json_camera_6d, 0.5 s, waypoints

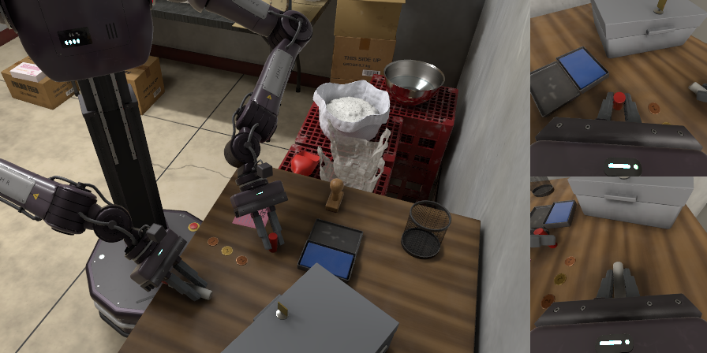R -135 222 884, 72 65 24, -36 64 -68, 18. L 17 139 956, 33 94 -7, -91 29 -30, 18. Camera 783, -1 -73 -68
{"right": {"position": [-0.135, 0.222, 0.884], "rotation": [0.593, -0.401, -0.698, -0.361, 0.642, -0.676], "gripper": 0.018}, "left": {"position": [0.017, 0.139, 0.956], "rotation": [0.259, -0.163, -0.952, -0.910, 0.290, -0.297], "gripper": 0.018}}

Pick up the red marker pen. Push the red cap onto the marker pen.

{"right": {"position": [-0.125, 0.183, 0.853], "rotation": [0.558, -0.252, -0.790, -0.431, 0.726, -0.536], "gripper": 0.000}, "left": {"position": [0.009, 0.100, 0.921], "rotation": [0.188, -0.167, -0.968, -0.930, 0.288, -0.230], "gripper": 0.000}}
